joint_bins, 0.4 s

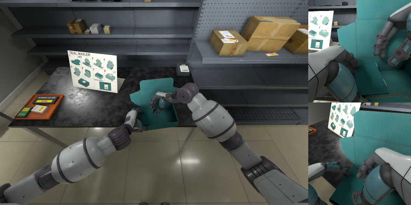R joints 40 30 -34 113 52 -71 34, 588 -1 872, -30 45 -84, 92 37 -13, 36, tips 21 30 154, 30 87 155, 6 87 155. L joints 28 44 -51 125 -11 -58 99, 551 72 806, 30 -46 -83, -93 -32 -16, 106, tips 21 4 154, 30 -123 154, 6 -120 154. Torso joints 510. Base. Head 0 52. Camera 168 0 1474, 62 0 -78, 0 -100 0

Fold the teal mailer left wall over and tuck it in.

127 128 128 128 127 129 129 77 128 128 128 128 128 128 128 128 128 128 128 128 128 128 128 128 194 128 128 128 128 131 128 128 128 128 128 128 128 128 128 128
